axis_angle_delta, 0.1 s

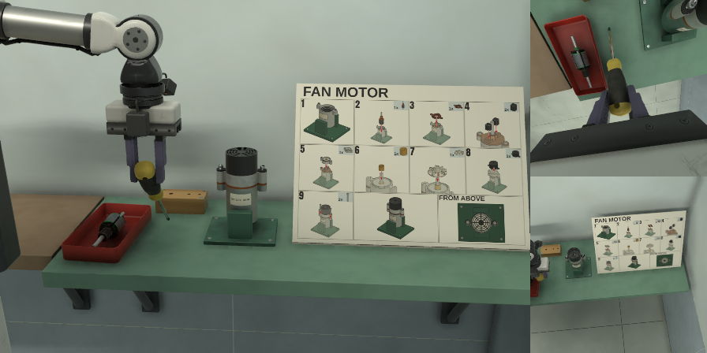R 606 -177 147, -1 1 -100, -3 -100 -1, 32. Camera -285 -422 472, 94 5 -34, 6 -100 0

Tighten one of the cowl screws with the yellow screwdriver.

position: 1.3 -0.1 2.4; rotation: 0.01 1.00 0.00 16.1; gripper: 0.1
